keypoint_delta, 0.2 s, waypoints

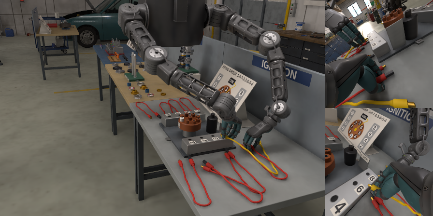R 303 599 1110, -11 99 13, 78 1 63, 10, tips 15 31 125, 21 55 126, 4 56 126, -14 51 122. L 443 684 1162, -4 99 10, 94 0 34, 28, tips 15 -25 124, 21 -68 126, 4 -68 125, -12 -69 122. Base. Camera 1500, 1 39 92, 100 -2 0

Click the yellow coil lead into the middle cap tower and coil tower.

R500500500507500506492500494t501520494i499488495m500494497r501498499 L500502500505499502497500499t500500500i500500501m500499500r500499500 B500500500
